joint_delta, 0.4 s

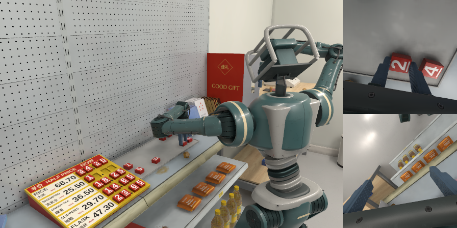R joints -17 136 49 105 139 -97 46, 347 -231 1262, 0 0 -100, 0 100 0, 110. L joints 76 43 -78 91 -100 92 77, 505 220 947, 1 -1 -100, 51 -86 1, 36. Torso joints 423. Base. Camera -777 798 1561, 89 -35 -30, -38 -92 -4

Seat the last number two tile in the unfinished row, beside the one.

R501500500501500500500500 L509506506506508512500489 B500500500
